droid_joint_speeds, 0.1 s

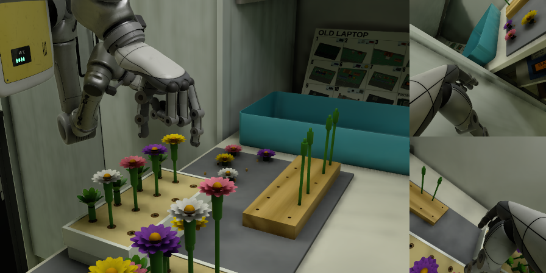R joints 66 86 -57 116 -115 75 -112, 574 -348 217, 0 0 -100, 95 -31 0, 52, tips 11 4 134, 16 97 135, 7 47 80, -11 44 71. L joints -1 7 -45 139 -51 -110 26, 396 207 71, 11 37 -92, -95 -24 -21, 104, tips 9 10 133, 25 -112 135, 6 -113 135, -11 -113 131. Torso joints 714. Base. Camera 769 -1013 459, -19 92 -34, 98 20 -1

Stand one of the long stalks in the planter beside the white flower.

[0.31, -0.53, -0.13, -0.55, -0.07, 0.16, -0.11, 0.61, 0.006, 0.035, 0.000, 0.000, -0.037, 0.000, 0.000, 0.000, 0.000, 0.000, 0.000, 0.000, 0.06, -0.03, 0.00, 0.03, -0.02, -0.07, -0.07, 0.00, 0.000, 0.000, 0.000, 0.000, 0.000, 0.000, 0.000, 0.000, 0.000, 0.000, 0.000, 0.000, -0.022, 0.000, 0.000, 0.00]
